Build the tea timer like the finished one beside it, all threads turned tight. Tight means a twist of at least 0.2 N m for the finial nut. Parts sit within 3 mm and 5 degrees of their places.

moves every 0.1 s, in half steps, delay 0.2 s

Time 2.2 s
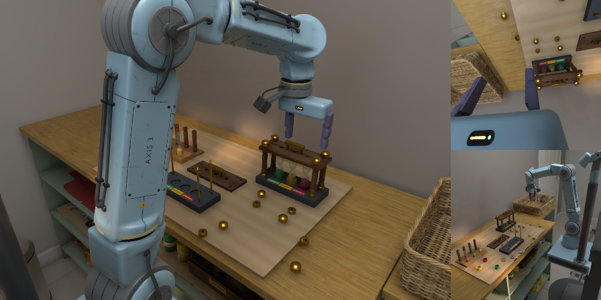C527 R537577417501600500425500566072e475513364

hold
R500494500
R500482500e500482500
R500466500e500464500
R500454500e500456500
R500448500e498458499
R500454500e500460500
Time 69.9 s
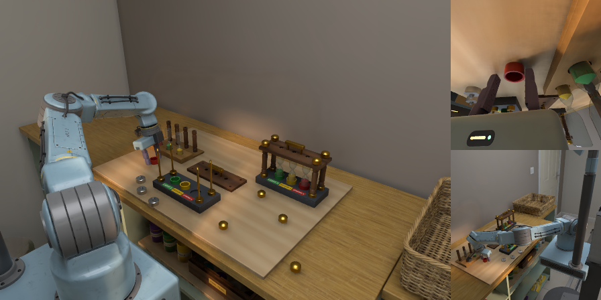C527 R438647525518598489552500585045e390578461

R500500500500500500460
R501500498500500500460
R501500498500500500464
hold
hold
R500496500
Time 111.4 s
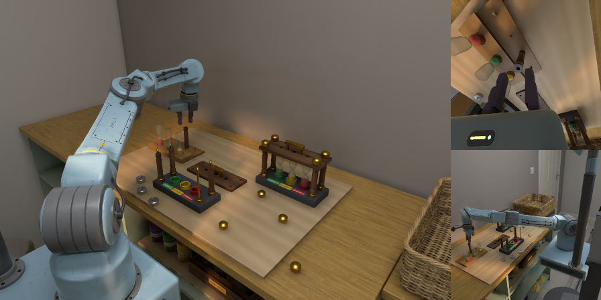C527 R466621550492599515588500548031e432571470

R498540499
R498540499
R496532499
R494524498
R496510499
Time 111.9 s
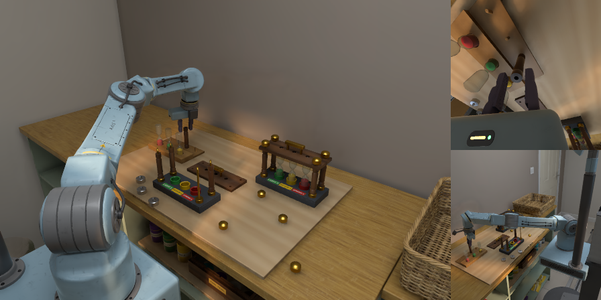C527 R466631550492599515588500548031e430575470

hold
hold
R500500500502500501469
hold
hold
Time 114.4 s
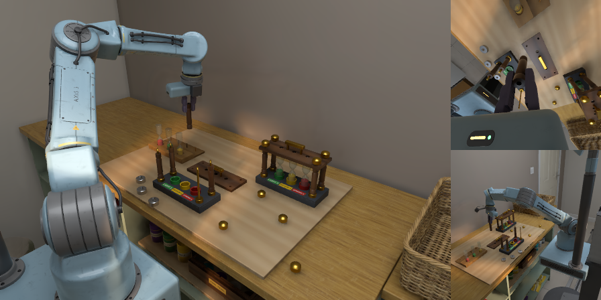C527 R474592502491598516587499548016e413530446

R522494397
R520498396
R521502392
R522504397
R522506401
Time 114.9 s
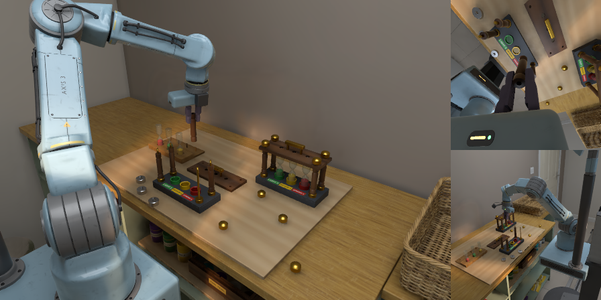C527 R480591472492598516587499548016e412517433

R517510414
R513510434
R508510458e505494493
R506508479
R501506492
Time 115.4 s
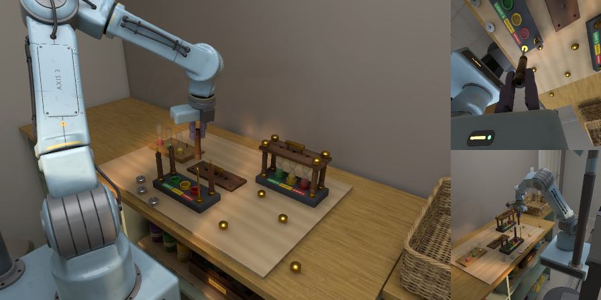C527 R484593452492598516588500548016e416511425

hold
hold
hold
R497510503
R492520503503500499500
R493520501
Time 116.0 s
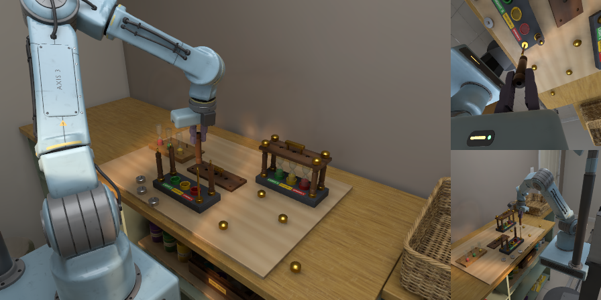C527 R485594451492598516588500548016e416511426

R496518500
R502518501
R503518499
R500508500
R495500502
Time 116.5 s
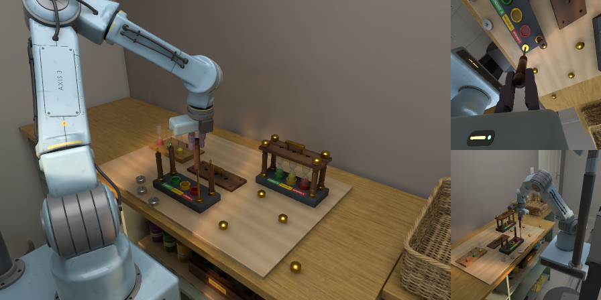C527 R483599451492598517588499548016e416512428

R497500501
R503502497
R503506497
R500508500
R499506502
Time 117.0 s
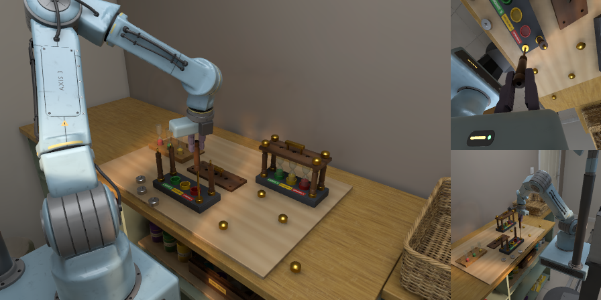C527 R483600451492598517588499548016e416513429

hold
hold
hold
R500516500
R500534500
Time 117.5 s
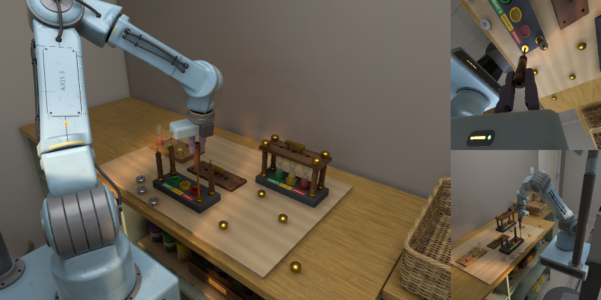C527 R483601451492598517588499548016e416513429

R500548500
R500554500
R500556500
R502554501
R501548498
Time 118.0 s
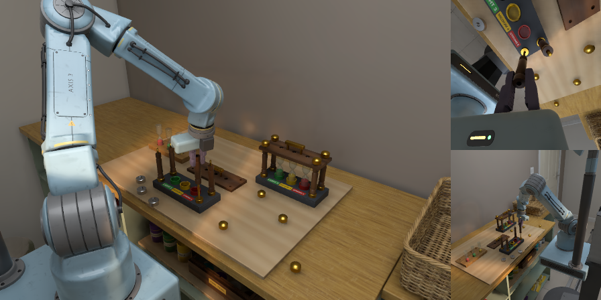C527 R483614451492598517588499548016e419519437

R501540498
R500528500
R500518500
R500510500
hold
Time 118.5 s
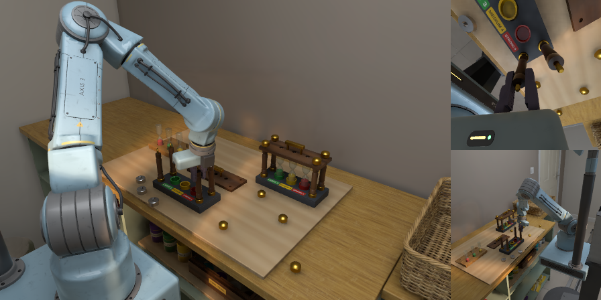C527 R483624451492598517588499548016e422523443

hold
R500500500500500500510
R502500501
hold
hold
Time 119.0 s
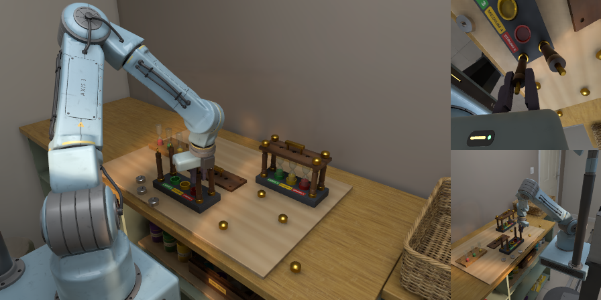C527 R484624451492598517588499548026e423524443

R500498500
R502486501
R502472501e493488486
R502464501e488484482
R500460506
R492462531498500499500
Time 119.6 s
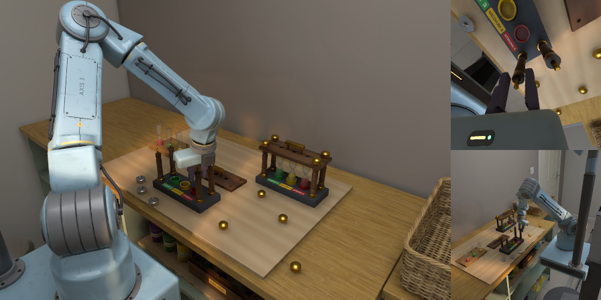C527 R484621451492598517587499548027e422523442

R482466562496500499510
R476476587494500498500
R474484597494500498500
R473490605494500498500
R473494605494500498500e469550535
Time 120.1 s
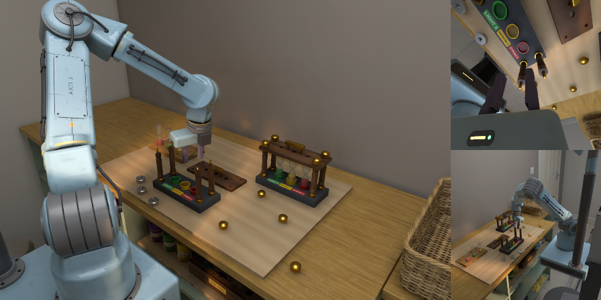C527 R480611466493599514588499548037e412525441

R472498607495500496500
R470500607495500496500
R472502603494500498500
R473504605494500498500
R473508605495500496500
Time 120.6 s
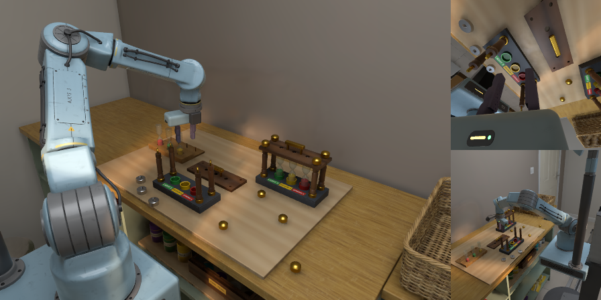C527 R472610495496600508588500548037e407538451

R473512605495500496500
R475518600496500499500
R478524592496500499500
R484528571
R490528548499500497500
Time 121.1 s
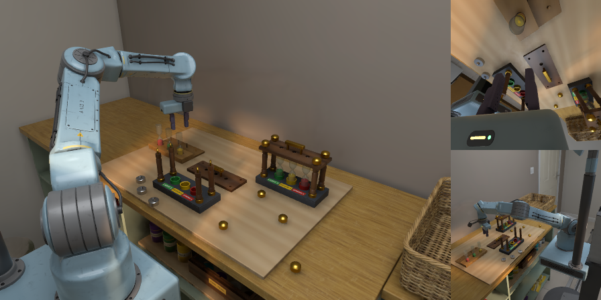C527 R465613524499600502588500548037e413555462

R495520524
R499514508
hold
R502502501
hold
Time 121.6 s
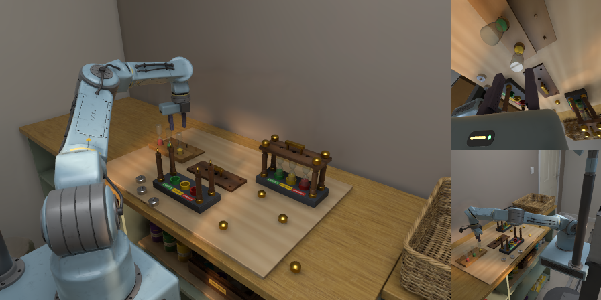C527 R462619533500600500588500548037e416561465

hold
R500514500e496514505
R498528499499500502500
R498538499
R498536499
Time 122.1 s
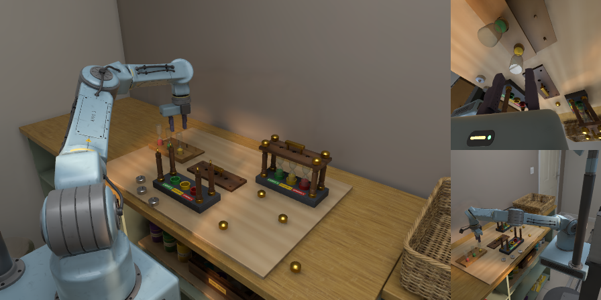C527 R462621533500600500588500548037e416562465

R496530499
R496522499
R499510497
hold
hold
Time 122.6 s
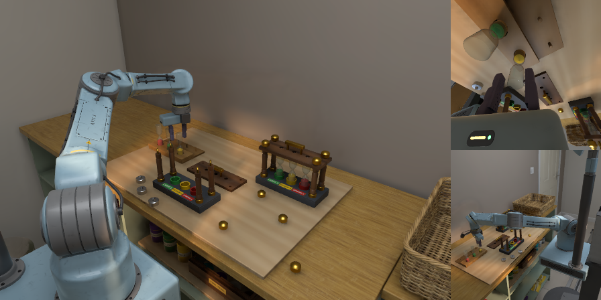C527 R462629532500600500588500548037e414567466

R500500500500500500483
hold
R498500499
hold
R499500502500500500493
hold
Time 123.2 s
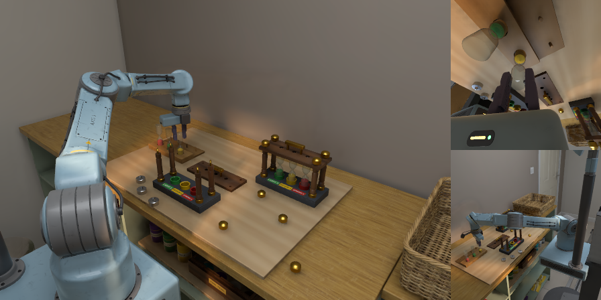C527 R461629532500600500588500548023e414567466

R500498500
R501484498
R501468498
R501452492
R503440482
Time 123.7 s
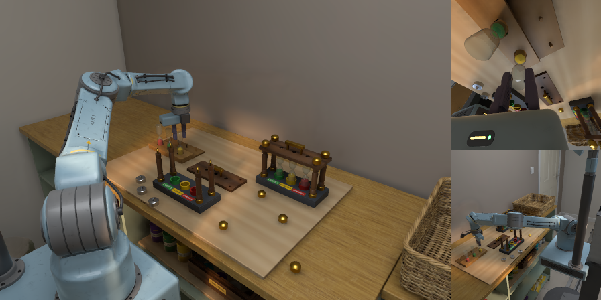C527 R461628532500600500588500548023e414566466

R507430462
R511426444e478438470
R513430430
R515440420
R518448412498500499500
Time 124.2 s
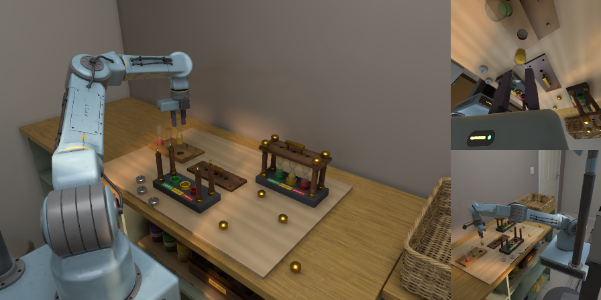C527 R463609522500600501588500548023e410549459

R519456409
R518464406
R519474404
R520486402e483456457
R520500402e485466462
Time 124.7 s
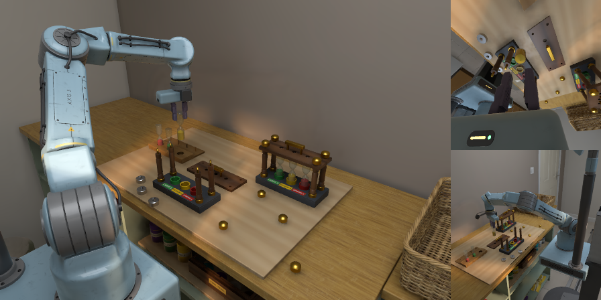C527 R468598501500600500588500548023e406535448

R518522406e488476470
R517542414e493488484
R513562434
R508574454
R505568476
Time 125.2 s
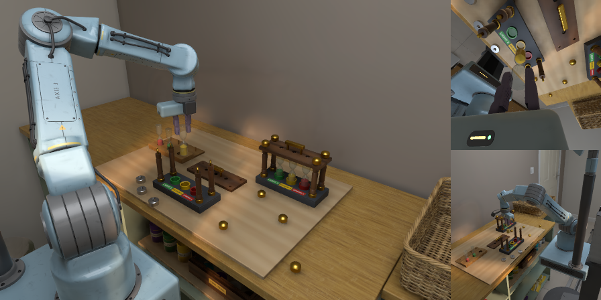C527 R473601475500600500588500548023e403526439

R503550488
R500530496
R500516500
R499506502
hold
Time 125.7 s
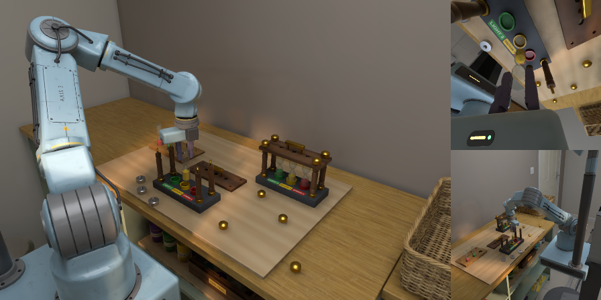C527 R474616468500600500588500548023e403531444

R500500500
hold
R499502502
R495510507501500498500
R490520513
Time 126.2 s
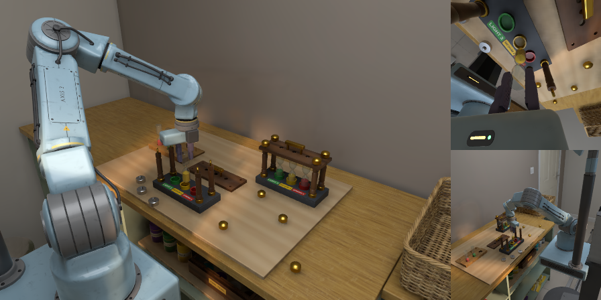C527 R474617468500600500588500548023e403531444

R490522513501500498500
R494520509
R499518504
R499518502
R500516500
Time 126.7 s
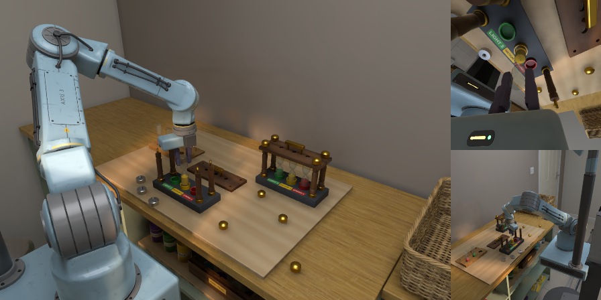C527 R472622471501600500588499548023e402536447

R500514500
R500508500
R500504500
hold
hold
